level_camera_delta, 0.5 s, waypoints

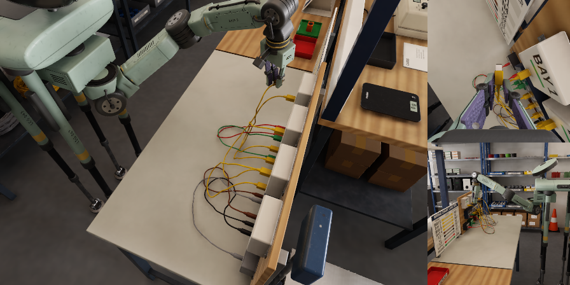R 197 543 668, 16 98 13, 63 -1 -77, 16. Base. Camera 1664, 0 79 61, 100 0 0

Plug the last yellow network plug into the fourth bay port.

R422500313500548500484 B500500500
